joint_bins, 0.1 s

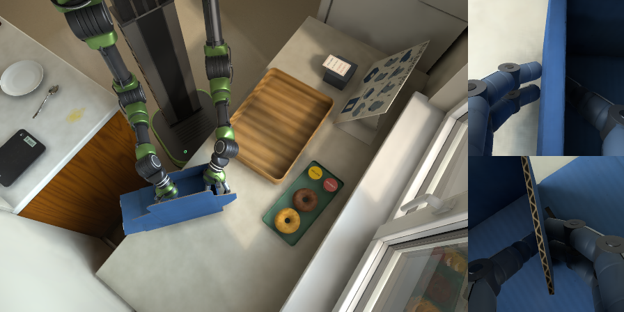R joints 16 3 96 24 -55 104, 596 -371 826, 36 -40 -85, -74 -67 0, 0, tips 0 -8 145, 12 5 145, -12 7 146. L joints -28 30 55 49 -50 62, 681 -165 830, 62 -24 -75, -35 -94 1, 10, tips 0 15 145, 12 -12 145, -12 -12 145. Torso joints 630. Base. Camera 999 -258 2120, -32 18 -93, 56 83 -3

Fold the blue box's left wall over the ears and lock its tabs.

128 128 128 128 128 128 0 128 128 128 128 128 128 128 128 128 128 128 133 122 124 137 0 128 128 128 128 128 128 128 128 128 128 128 128 128
